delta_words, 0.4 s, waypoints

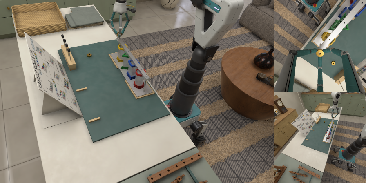R -38 706 1141, 0 100 -1, -81 -1 -59, 23, tips 0 -19 199, 14 9 199, -17 9 199. Base. Camera 1664, 7 73 68, 99 -10 0

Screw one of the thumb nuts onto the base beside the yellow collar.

R left 1 down 6 near 1 close 15t500515495i481490492m520487491 B500499500
